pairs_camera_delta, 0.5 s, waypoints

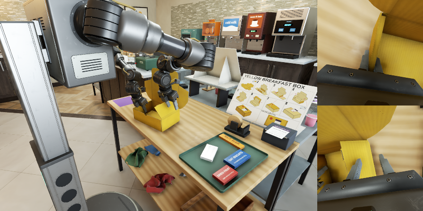R 82 5 1035, 31 70 65, 73 26 -63, 49. L -101 35 1239, 31 70 64, 73 27 -63, 9. Base. Camera 1349, -2 -91 -41

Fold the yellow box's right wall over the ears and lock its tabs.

R: position x=-2 y=+16 z=+7 rotation rx=-0.1 ry=-0.1 rz=+0.1 grip=+41 | L: position x=+1 y=+0 z=-1 rotation rx=+0.2 ry=-0.1 rz=+0.2 grip=-9 | base forward=+0 left=+0 turn_left=+0.0
